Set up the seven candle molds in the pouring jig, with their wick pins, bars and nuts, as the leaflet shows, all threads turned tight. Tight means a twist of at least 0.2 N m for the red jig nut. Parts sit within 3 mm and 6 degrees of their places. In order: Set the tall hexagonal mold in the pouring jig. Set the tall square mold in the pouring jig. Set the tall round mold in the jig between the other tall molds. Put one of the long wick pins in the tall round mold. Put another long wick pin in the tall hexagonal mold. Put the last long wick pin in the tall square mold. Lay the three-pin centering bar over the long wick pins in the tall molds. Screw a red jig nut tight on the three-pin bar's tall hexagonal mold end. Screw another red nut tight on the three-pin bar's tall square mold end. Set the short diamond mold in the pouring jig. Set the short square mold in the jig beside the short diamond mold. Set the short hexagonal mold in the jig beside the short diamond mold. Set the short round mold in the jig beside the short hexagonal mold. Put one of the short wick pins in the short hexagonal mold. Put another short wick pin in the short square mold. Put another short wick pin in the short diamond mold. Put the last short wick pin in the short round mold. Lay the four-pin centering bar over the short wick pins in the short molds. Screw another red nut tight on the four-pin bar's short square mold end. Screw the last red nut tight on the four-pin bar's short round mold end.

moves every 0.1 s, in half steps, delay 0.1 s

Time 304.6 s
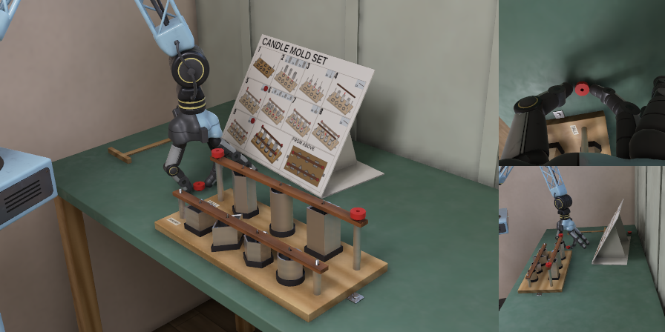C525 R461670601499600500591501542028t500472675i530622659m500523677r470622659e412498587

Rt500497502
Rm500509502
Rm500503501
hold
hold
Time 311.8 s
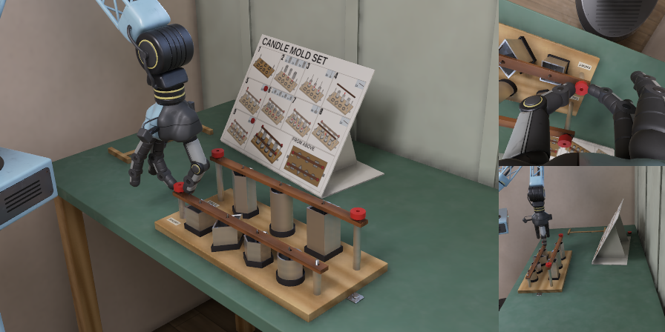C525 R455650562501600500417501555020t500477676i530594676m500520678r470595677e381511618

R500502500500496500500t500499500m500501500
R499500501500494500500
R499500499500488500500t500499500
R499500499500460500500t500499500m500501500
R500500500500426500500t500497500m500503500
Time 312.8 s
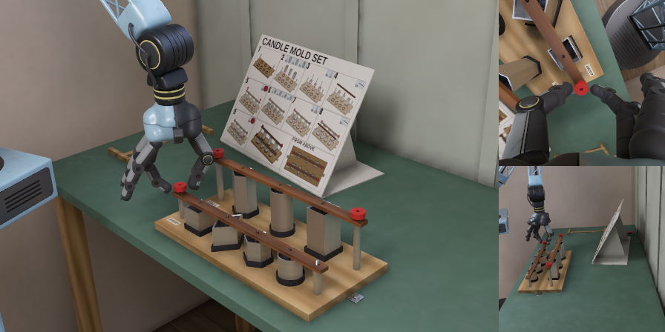C525 R455650562500600500403500476033t500470676i530610668m500526678r470610669e385499603

R499500499500402500500t500501500i500508494r500510492
R500498500500400500500i500504497e516466441
R500498500500398500500r500503497
R500500500499398499500
R501500499499396499500r500501499
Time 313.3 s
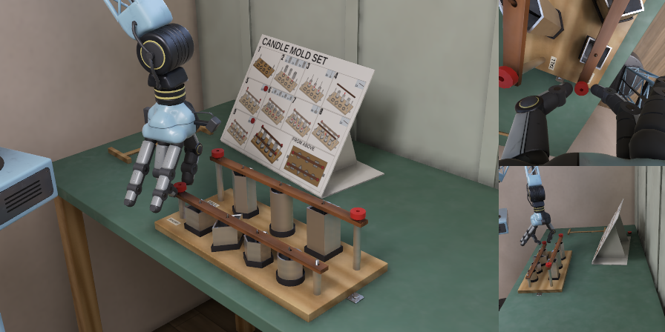C525 R455650562500600500460500408032t500471676i530624657m500527678r470624658e389489587

R501498499500394500500i500501499r500504497
R501498501500394500500
R500500500500394500500r500502498
R500500500500394500500
R500498500500400500500
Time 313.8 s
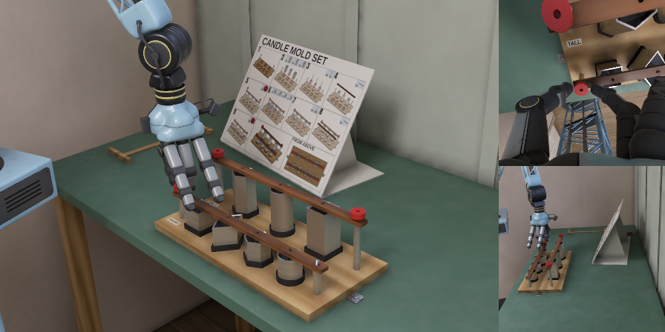C525 R456650562500600500554500416032t500471676i530623658m500527678r470625657e394483572

R501498501500436500500
Ri500502498
hold
hold
R499500499500504500500t500502500i500502498m500499500
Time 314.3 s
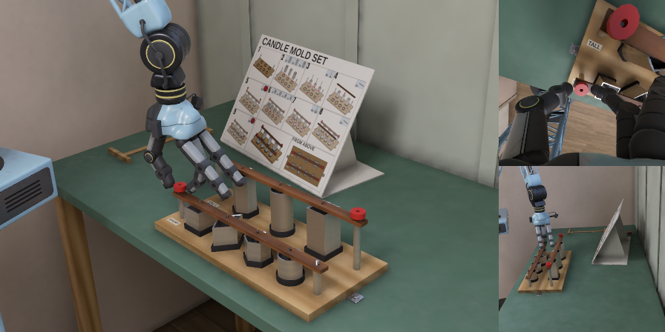C525 R456650562500600500587500450032t500471676i530623659m500527678r470625657e395482566

R499502499500506500500t500505500m500495500
R499502499500506500500t500505500
R500500500500506500500t500505500m500495500
Rt500502499i500502498m500498499
R500500500500504500500t500506498i500500499m500491497r500496503
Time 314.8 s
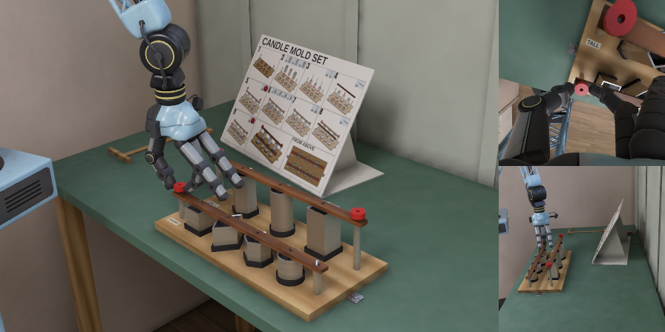C525 R455650562500600500585500447024t500475676i530622659m500522678r470625657e395482567

R500500500501506501500t500512495i500497503m500483493r500493506
R500500500501514501500t500515494i500494505m500478491r500493506
R500498500500546500500t500515494i500493505r500492506
R500498500500580500500t500515494i500492506m500478491r500492506e483510539
R500498500500598500500i500493505r500492506
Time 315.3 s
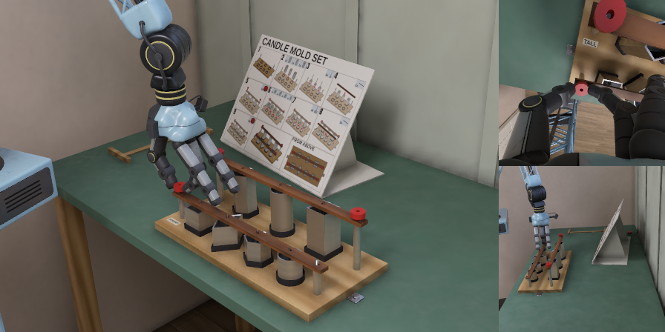C525 R455650562500600500575500433019t500477675i530615665m500520677r470617663e395482568

R500498500500602500500i500493505r500492505
R499498499500602500500i500496503r500492505
R499498499500602500500r500492505
R500498500500602500500i500500499r500492505
R500498500500602500500
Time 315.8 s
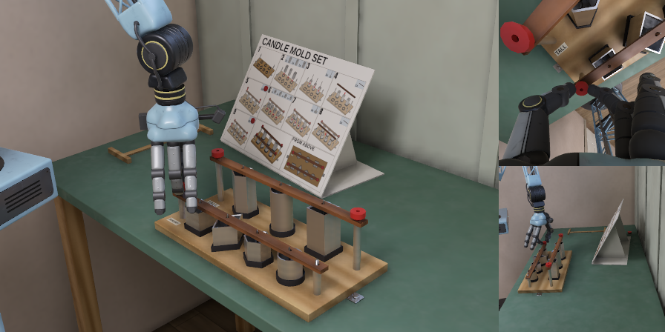C525 R455650562500600500492500400019t500477675i530607671m500519677r470605671e391487581

R500498500500602500500
R499498499501600501500e482536567
R500498500501598501500
R499498501500598500500
R499498501500598500500
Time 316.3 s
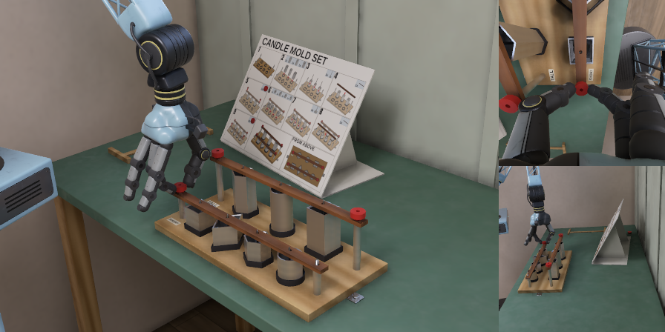C525 R455650562500600500415500447019t500477675i530602674m500520677r470599675e386496598

R500498500500596500500
R500498500501594501500
R500498500501594501500
R500498500500570500500
R500498500500532500500
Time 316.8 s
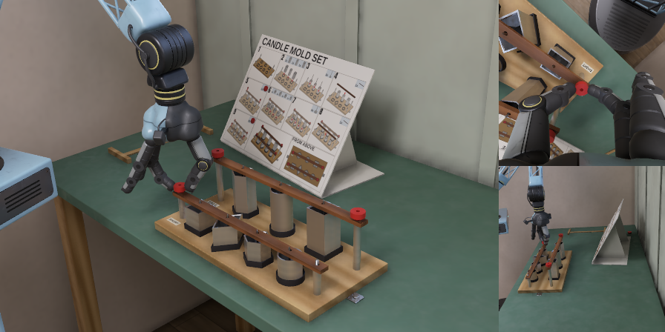C525 R455650562500600501405500532019t500477675i530602674m500520677r470599675e383507613

hold
hold
Rt500514495i500506497m500480492
R500498500500498500500t500507498i500503498m500490497
R500498500500496500500t500500499i500499500m500500501
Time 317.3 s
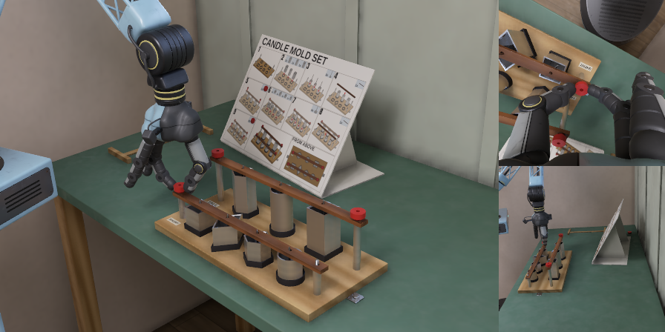C525 R455650562500600501411500545019t500477675i530603674m500520677r470599675e382509615

R499498501500494500500t500499500i500496503m500501500
R500500500499488499500i500499501
R500500500499458499500t500500499m500501499e502484483
R499500499500426500500t500499500i500502499m500502500r500503498
R499500499500408500500t500497500i500503498m500504500r500505497
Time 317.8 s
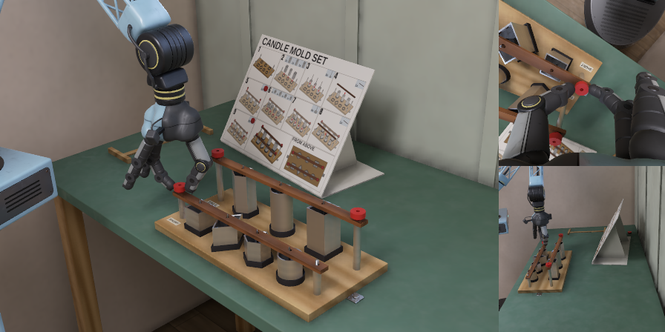C525 R455650562500600500405500531024t500475675i530603673m500522677r470599675e382507614

R499500499500404500500t500497500
R500498500499404499500
R501498499499404499500t500499500i500508495r500507496
R500498500500402500500i500507495r500513491
R500500500500398500500i500513490m500501500r500515490
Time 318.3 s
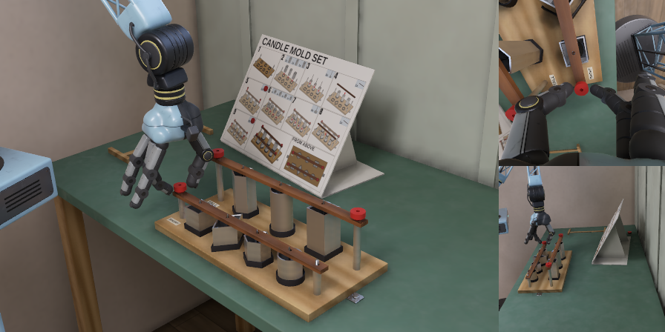C525 R455650561500600500415500448031t500472675i530604673m500526678r470605672e386495598

R501500499500396500500t500499500i500510493r500513490
R500498500500398500500i500518486r500509493
R501498501501398499500i500514489r500505495
R500498500500396497500i500508493r500503497
R500500500499396499500i500503497r500501499e512482451
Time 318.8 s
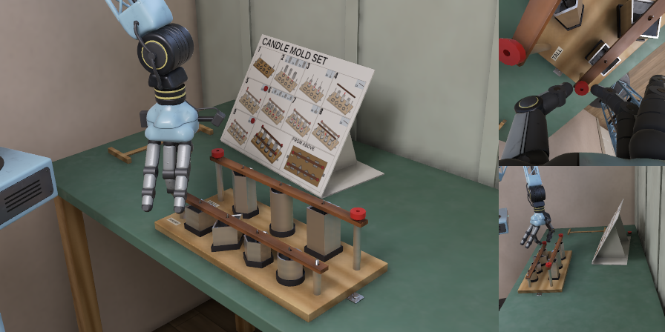C525 R455650562500600500492500400032t500471675i530621660m500526678r470624658e391487581

R500500500500398500500r500503497
R501500501500398500500
R501498499500398500500i500501499r500504496
R500498500500420500500r500503497
R499498501500460500500
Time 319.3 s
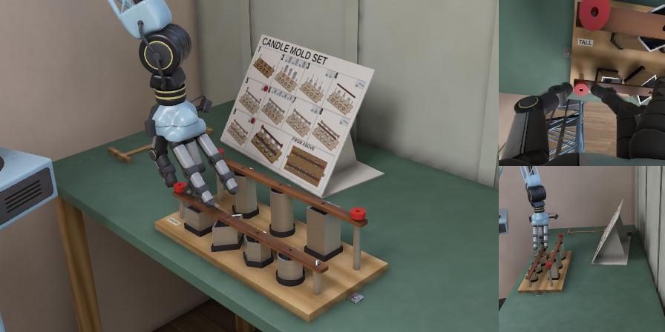C525 R456650562500600500577500436032t500471675i530624657m500526678r470621661e395482568

hold
Rr500503497
hold
Rt500502500m500498500r500505495
R500502500500504500500t500504500m500496500
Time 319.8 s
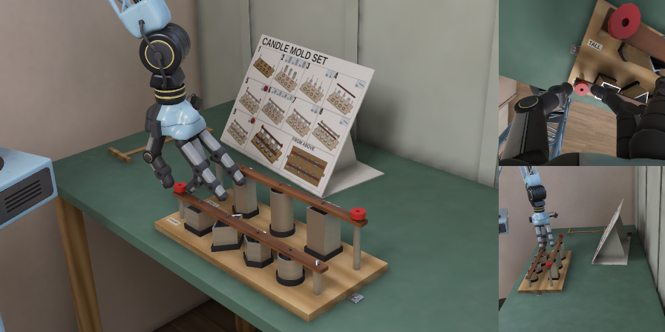C525 R455650562500600500587500451032t500471675i530625657m500526678r470619662e395482566

R500502497500506500500
R500500497500506500500t500504501m500496501
R500500500500506500500t500504501m500496501
R499500501500506500500t500499500m500499500
R500500500500504500500t500504498i500498502m500494497r500505496
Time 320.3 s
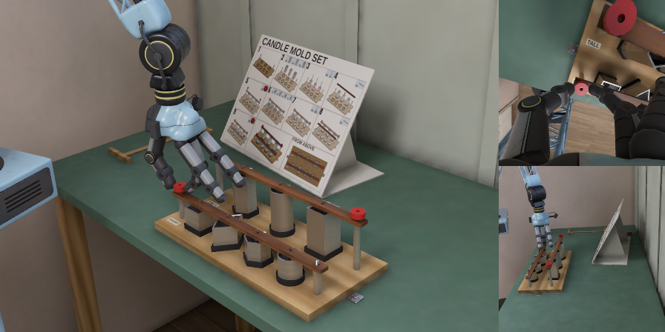C525 R455650562500600500585500447023t500475676i530625657m500522678r470619662e395482566

R500500500500504500500t500509496i500493506m500486494r500501499
R500500500500526500500t500513495i500493506m500481492r500496503
R500498500500564500500t500514495i500492506m500479492r500492506
R500498500501592501500i500492506m500479492r500494505e485512546
R500498500501600501500t500515495i500492506m500478491r500497502
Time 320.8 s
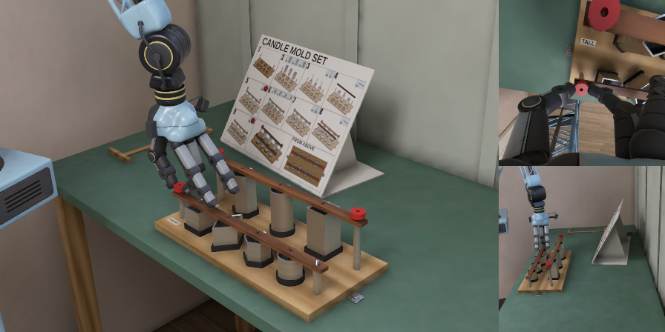C525 R455650561500600500570500429020t500476675i530618663m500519677r470613667e395483569

R500498500500600500500i500492505r500499501
R500498500500600500500i500492505
R500500500500602500500i500492505r500497502
R500500500499602501500i500492505m500480492r500498501
R500498500500600500500t500514495i500492504
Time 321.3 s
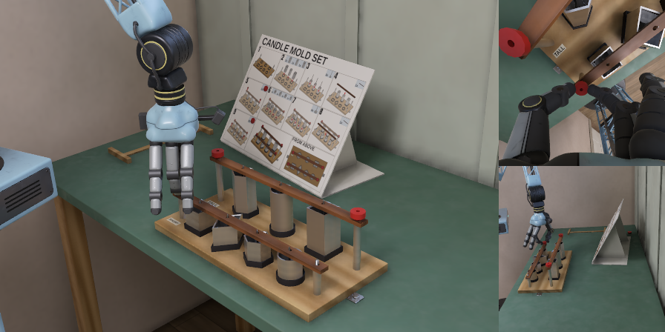C525 R455650561500600500485500401019t500477675i530605671m500519677r470609670e391487583

R500500500500600500500i500495502r500498501
R500500500501600501500t500513495i500496501m500480492r500496502
R500500500501600501500i500496501m500481492e481544569
R500500500500598500500m500481493r500496502
R500498500499598501500t500512496m500482493r500496502
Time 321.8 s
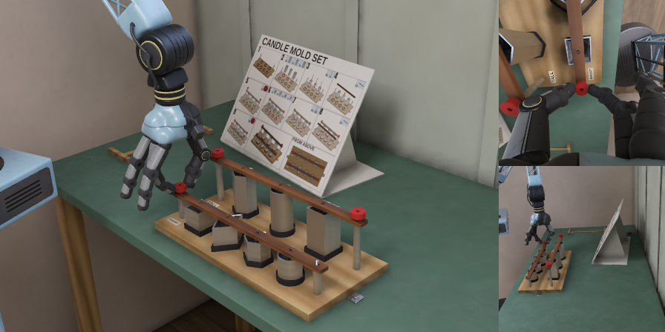C525 R455650562500600501412500453019t500477675i530596675m500520677r470604672e386496599

R500500500500596500500r500496502
R500500500500592500500r500496502
R500498500500580500500m500482493r500497501
R500500500501546501500r500497501
R500500500500516500500
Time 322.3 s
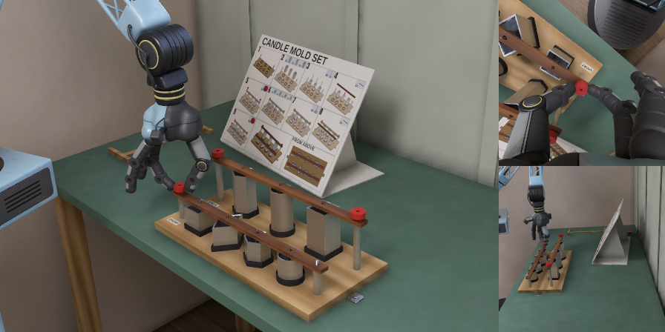C525 R455650562500600500406500534020t500477675i530594676m500520677r470598675e382508615

Rt500511496m500484494r500497501
hold
Rt500507497m500489496r500499500
R499498499500496500500t500502499m500497499r500501500
R500498500500494500500t500499500m500501500r500502499
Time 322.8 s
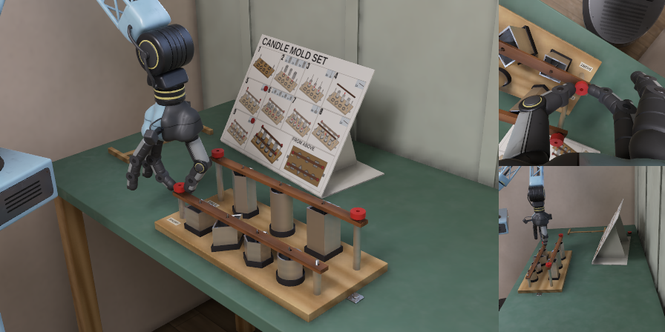C525 R455650562500600500409500541020t500477675i530594676m500520677r470594676e381509616

R500500500500494500500
R500500500500484500500m500501500
R499500499500450500500t500499500
R500498497500420500500t500496500i500504498m500504500r500504498
R500498497500406500500t500495500
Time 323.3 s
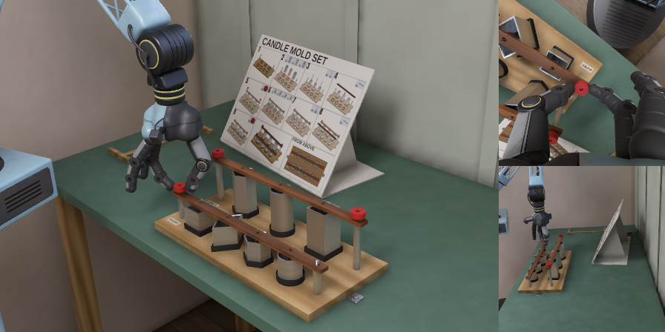C525 R455650562500600500403500524024t500475676i530594676m500522678r470596675e382507613

R500498500500404500500r500503499e514456445
R500500500500402500500t500499500i500511494m500502500r500511494
R500500500500402500500i500518490r500518489
R500500500500400500500m500501500r500518488
R500498500501400499500i500515490r500513490
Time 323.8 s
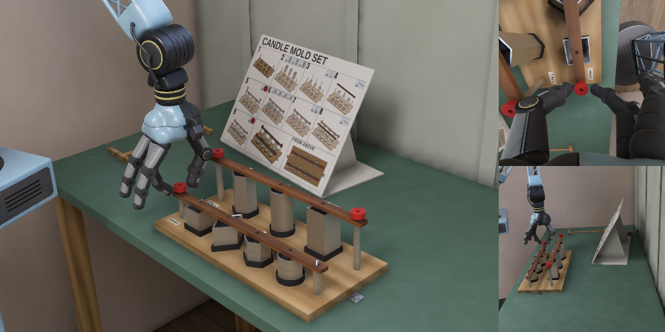C525 R455650561500600500420500440032t500471676i530607670m500526678r470608669e387495597

R500498500501400499500i500510492r500509493
R501498499499400499500i500508494
R500500500499400499500i500505496r500503497
R499500501500402500500r500501499
R500500500500402500500
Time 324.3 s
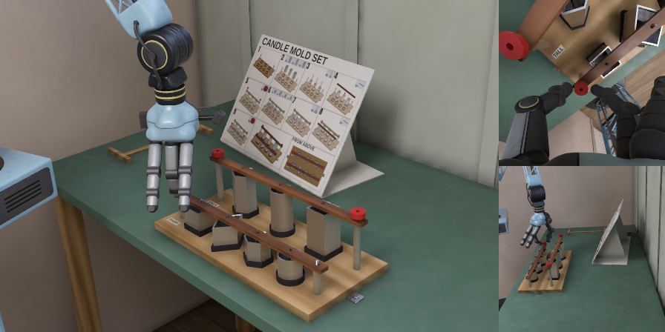C525 R455650562500600500501500400032t500471676i530624657m500526678r470624658e391486581

R501498501500400500500i500501499
R500498500500400500500i500502498
R500498500500408500500
R501500499501442499500
R500500500500478500500i500503497
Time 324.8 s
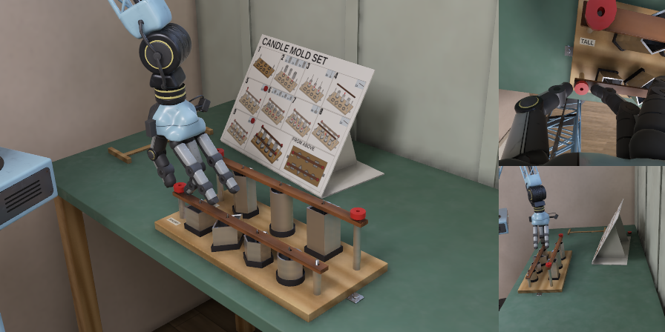C525 R455650562500600500579500439032t500471676i530623659m500526678r470625657e395482568

hold
hold
R500500500500504500500t500501500i500502498m500499500
R500502500500506500500t500505500m500495500
R500502500500506500500
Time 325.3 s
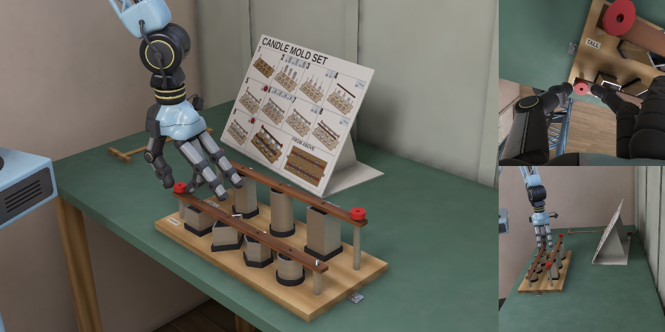C525 R455650561500600500584500446032t500471676i530622659m500526678r470625657e395482567

R500500500500506500500t500505500m500495500
R500498500500506500500t500500501m500499500e496502504
R500500500500506500500t500505498i500502498m500492497r500497502e497502506
R500500500500506500500t500512496i500498502m500482493r500493506e499502504
R500500500500512500500t500516494i500494505m500476490r500493506e499500504
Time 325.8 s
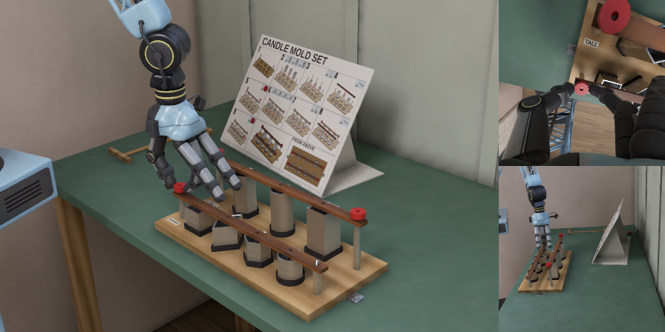C525 R455650562500600500581500442024t500475676i530621660m500522678r470624657e395482568

R499500499501544501500i500492506r500492506
R499498499501578501500t500516494i500492506m500477491r500492506e488510535
R500498500500596500500i500493505r500492506
R499500501500600500500i500493505m500478491r500492505
R499500499500600500500i500494504r500492505
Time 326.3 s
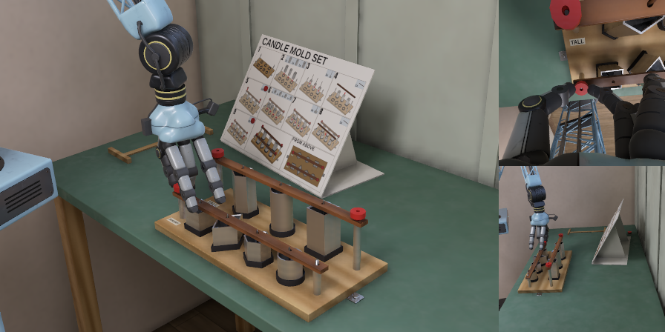C525 R455650562500600500544500410020t500477675i530611668m500520677r470612667e393484574

R499500499500600500500t500514495i500497502m500479492r500492505
R500498500500600500500r500492505
R500498500500600500500i500499500m500480492r500492504
R500500500500600500500t500513495r500495502e481534566
R500500500500600500500i500498501m500481492r500497501
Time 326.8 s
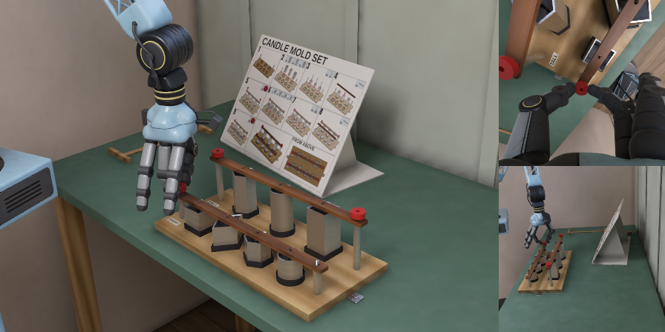C525 R455650562500600500455500411020t500476676i530606672m500520677r470600674e389490588

R500500500501598501500i500496502r500497501
R500500500501598501500
R500500500500598500500
R499498501500596500500i500496502m500481493e482550565
R500498500500594500500
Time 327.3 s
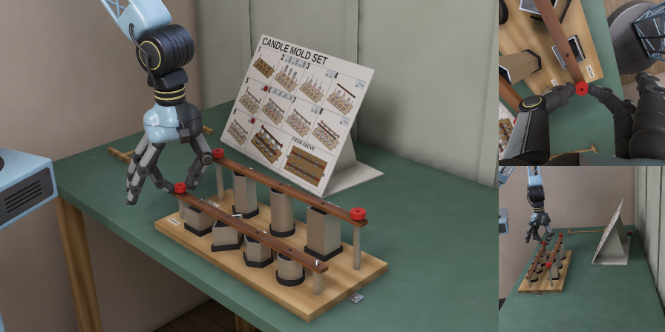C525 R455650562500600500402500481020t500477675i530601674m500520677r470595676e384500605

R500500500501592501500
R500500500500562500500i500497501
R500500500500526500500
hold
Ri500498501
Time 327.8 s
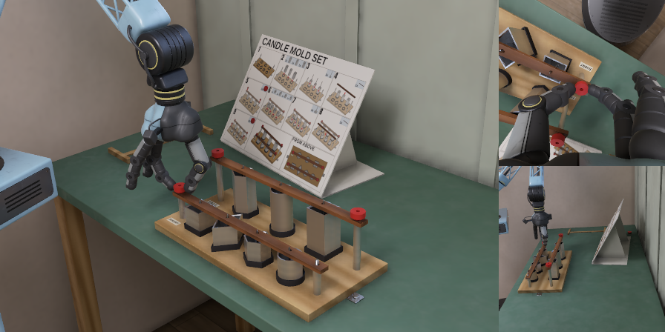C525 R455650562500600500410500543020t500476675i530596676m500520678r470595676e382510616

R500498500t500511496m500484494
R500498500500498500500t500505499i500499500m500493498
R500498500500496500500t500499500i500501499m500500501
R500498500500494500500m500501500
R500500500500492500500
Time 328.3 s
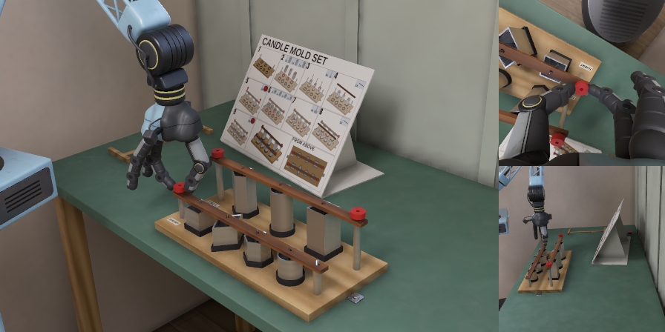C525 R455650562500600500409500542022t500476676i530595676m500521678r470595676e382510616

R499500499500466500500t500499499m500501499
R499500499500432500500t500498500m500502500
R500498497500410500500t500496500m500503500
R501498499499404499500
R500498500499404499500t500498500
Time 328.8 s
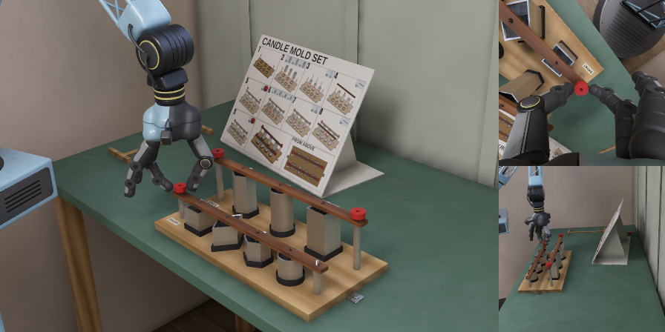C525 R455650562500600501400500500027t500473676i530596675m500523678r470595676e384503608

R499500499499404499500i500512494m500502500r500514493
R501500499500402500500i500517491m500502500r500520489e516462441
R501500499500400500500i500520488r500520488
R500498500500398500500i500516489r500515489
R500498500501398499500i500511491r500511492
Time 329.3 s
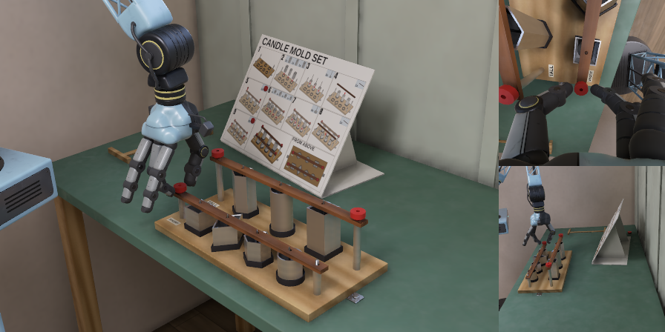C525 R455650561500600500438500421032t500471676i530612667m500526678r470613666e388492593

R500498500501398499500i500507494r500507494
R500500500500398500500
R500500500499400499500i500505496r500501499
R500500500499400499500r500504496
R500498500500398500500i500502498
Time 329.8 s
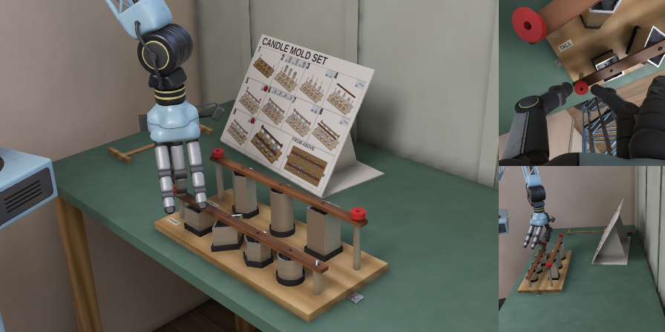C525 R455650562500600500527500404032t500471676i530623659m500527678r470621660e392485576

R500498500500398500500
R500500500500418500500r500503497
R500500500500458500500
R500500500500488500500
hold
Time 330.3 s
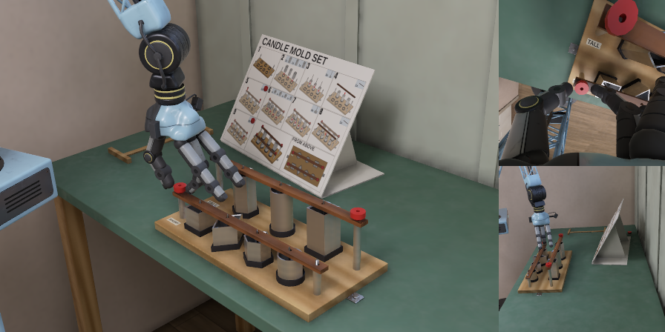C525 R455650561500600500586500449032t500471676i530625657m500527678r470621660e395482567

Rr500503497
R500500500501502501500t500503500m500497500r500504497
R501500501501504501500t500504500m500495500e500502508
R501500501500506500500t500504500e499502510
R501500501500506500500t500504500m500495500e499502507
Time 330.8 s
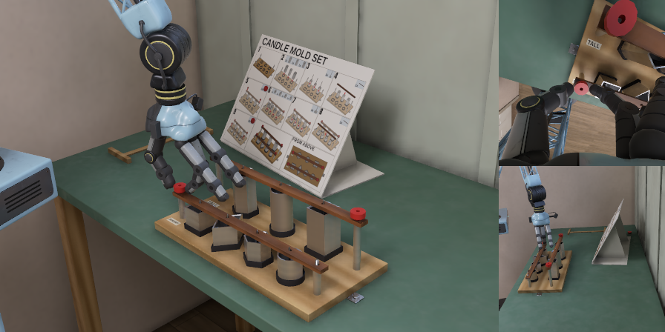C525 R456650562500600500585500448027t500474676i530625657m500523678r470624658e395482567

R500500500500506500500t500501500m500499500e500500503
R500500500500506500500t500505498i500498502m500491497r500498502
R500500500500506500500t500511496i500493506m500483493r500493505
R500500500500506500500t500516494m500476489r500493506
R500500500500524500500i500492506m500477490r500492506
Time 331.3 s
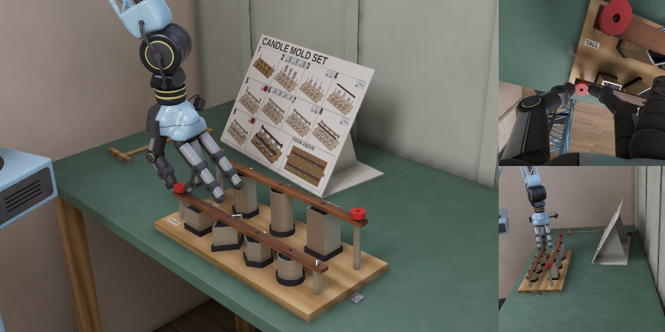C525 R456650562500600500582500443022t500476675i530621660m500521677r470620661e395482568

R499500499500562500500i500492506m500477491r500492506
R499500499500594500500t500511497i500492506m500483494r500492506
R499500499500606500500t500512496i500492505m500480493r500492505
R499500499500606500500t500515495i500492505m500477491r500492505
R499500499500606500500i500492505r500492505e480524560
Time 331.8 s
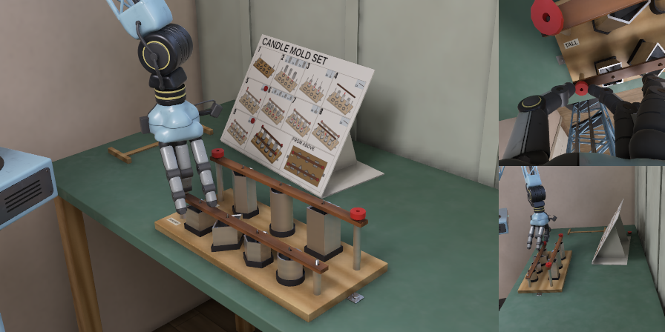C525 R455650562500600500527500404021t500476675i530609669m500521677r470608669e393484575

R497500500500606503500i500492505r500492505
R497500500500604503500i500493504r500493504
R497500500500602500500
R499500501500602500500
R499500501499602501500
